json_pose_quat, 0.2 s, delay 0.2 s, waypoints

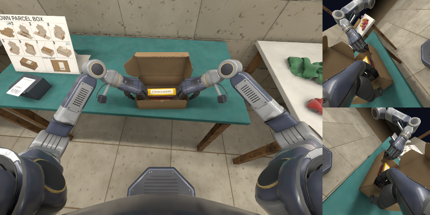R 485 -126 844, 18 3 -98, 0 100 3, 28, tips 15 25 124, 21 68 125, 4 68 126, -13 69 121, -28 70 110. L 484 119 844, 17 -4 -98, 0 100 -4, 28, tips 15 -25 124, 21 -69 125, 4 -68 125, -13 -69 122, -27 -71 110. Base. Head 0 58. Camera 103 0 1368, 53 0 -85, 0 -100 0
{"right": {"position": [0.485, -0.126, 0.844], "rotation": [0.089, 0.000, 0.996, 0.016], "gripper": 0.028, "thumb": [0.015, 0.025, 0.124], "index": [0.021, 0.068, 0.125], "middle": [0.004, 0.068, 0.126], "ring": [-0.013, 0.069, 0.121], "little": [-0.028, 0.070, 0.110]}, "left": {"position": [0.484, 0.119, 0.844], "rotation": [0.087, -0.001, 0.996, -0.018], "gripper": 0.028, "thumb": [0.015, -0.025, 0.124], "index": [0.021, -0.069, 0.125], "middle": [0.004, -0.068, 0.125], "ring": [-0.013, -0.069, 0.122], "little": [-0.027, -0.071, 0.110]}, "base": [0.000, 0.000, 0.000], "head": [0.000, 1.011]}

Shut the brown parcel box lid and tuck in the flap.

{"right": {"position": [0.473, -0.140, 0.893], "ring": [-0.012, 0.068, 0.121]}, "left": {"position": [0.472, 0.134, 0.893], "gripper": 0.029, "ring": [-0.013, -0.068, 0.121], "little": [-0.027, -0.070, 0.110]}, "head": [-0.002, 1.010]}
